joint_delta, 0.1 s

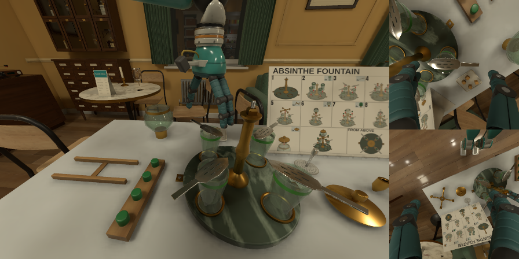R joints 107 83 -50 112 122 -115 -26, 350 -266 459, 0 0 -100, 0 100 0, 126, tips 0 -75 146, 12 74 147, -12 74 147. L joints 92 54 -77 95 -90 83 124, 498 149 169, 0 0 -100, 45 89 0, 126, tips 0 76 145, 12 -73 147, -12 -73 147. Torso joints 466. Base. Head 25 30. Camera 189 38 300, 79 37 -50, 42 -91 0

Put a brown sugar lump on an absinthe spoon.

L510506509499516514475500t500500500i500500500m500501500 B500500500
